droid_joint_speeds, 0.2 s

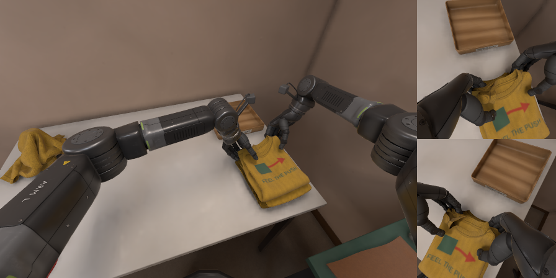R joints 90 30 -101 41 121 -85 -4, 549 -247 861, -72 17 -67, 67 39 -63, 43, tips 15 18 124, 21 75 126, 4 75 126, -13 76 122, -27 78 109. L joints 79 6 -83 73 75 -67 104, 504 -149 861, -36 -65 -67, -74 -24 63, 43, tips 15 -18 124, 21 -76 125, 4 -75 125, -12 -76 121, -27 -78 110. Torso joints 258. Base. Head 0 42. Camera 112 -2 1348, 69 0 -72, 0 -100 0

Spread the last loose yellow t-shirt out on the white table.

[-0.04, -0.13, 0.07, -0.24, -0.01, 0.04, -0.14, 0.55, 0.000, 0.000, 0.000, 0.000, 0.000, 0.000, 0.000, 0.000, 0.000, 0.000, 0.000, 0.000, 0.000, 0.000, 0.000, 0.02, -0.01, -0.01, -0.09, -0.07, 0.04, -0.09, 0.55, 0.000, 0.000, 0.000, 0.000, 0.000, 0.000, 0.000, 0.000, 0.000, 0.000, 0.000, 0.000, 0.000, 0.000, 0.000, 0.000, 0.000, 0.000, 0.00, 0.00, 0.00]
